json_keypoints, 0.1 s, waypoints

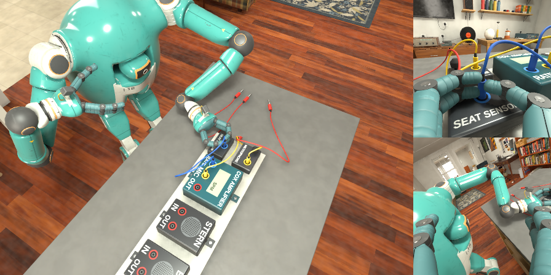R 300 -175 264, 0 99 -13, 92 -6 -40, 126, tips 0 -75 146, 12 74 147, -12 74 147. L 590 57 62, 100 -5 -4, -5 -100 -4, 2, tips 0 11 130, 12 -8 131, -12 -10 132. Base. Camera 948 -368 849, -43 40 -81, 67 74 1
{"right": {"points": [300.0, -294.3, 280.0, 233.3, -171.3, 293.0, 367.2, -179.5, 235.0], "thumb": [0.0, -74.9, 145.6], "index": [11.5, 73.6, 146.7], "middle": [-11.5, 73.6, 146.7]}, "left": {"points": [470.5, 63.4, 67.2, 589.6, 46.1, 61.4, 590.8, 68.4, 62.4], "thumb": [0.0, 10.6, 130.0], "index": [11.5, -8.2, 130.6], "middle": [-11.5, -9.7, 131.6]}, "base": [0.0, 0.0, 0.000]}

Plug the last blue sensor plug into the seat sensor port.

{"right": {"points": [299.8, -295.0, 278.5, 233.2, -172.0, 291.6, 366.9, -180.2, 233.4]}, "left": {"points": [470.5, 63.4, 67.3, 589.7, 47.2, 61.4, 590.8, 67.2, 62.3], "thumb": [0.0, -12.9, 108.9], "index": [11.5, 11.0, 117.4], "middle": [-11.5, 12.5, 116.2]}, "base": [0.0, 0.1, 0.000]}
